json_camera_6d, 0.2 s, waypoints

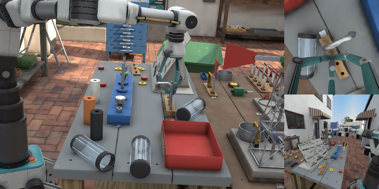R 117 -14 1404, -5 93 35, -55 -32 77, 9, tips 0 -10 200, 11 6 200, -8 5 200. Base. Camera 574, 6 -93 -36
{"arm": {"position": [0.117, -0.014, 1.404], "rotation": [-0.834, 0.152, -0.531, -0.549, -0.323, 0.771], "gripper": 0.009, "thumb": [0.000, -0.010, 0.200], "index": [0.011, 0.006, 0.200], "middle": [-0.008, 0.005, 0.200]}, "base": [0.000, 0.000, 0.000]}

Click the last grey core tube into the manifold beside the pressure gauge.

{"arm": {"position": [0.117, -0.033, 1.397], "rotation": [-0.835, 0.155, -0.529, -0.548, -0.332, 0.768], "gripper": 0.000, "thumb": [0.000, 0.002, 0.195], "index": [-0.005, -0.003, 0.193], "middle": [0.008, -0.004, 0.193]}, "base": [0.000, 0.000, 0.000]}
